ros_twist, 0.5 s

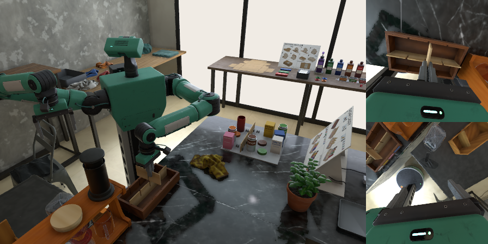R 384 -429 355, 0 0 -100, 0 -100 0, 110. L 553 -126 127, 0 1 -100, 49 -87 -1, 3. Base. Camera 1383 -400 863, -77 41 -49, 49 87 -3

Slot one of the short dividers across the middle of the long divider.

right_twist: {linear: {x: 0.000, y: -0.001, z: 0.000}, angular: {x: 0.00, y: 0.00, z: 0.00}}
right_gripper: {position: 0.110}
left_twist: {linear: {x: -0.010, y: 0.008, z: -0.027}, angular: {x: 0.00, y: 0.00, z: -0.02}}
left_gripper: {position: 0.000}
cmd_vel: {linear: {x: 0.000, y: 0.000}, angular: {z: 0.000}}
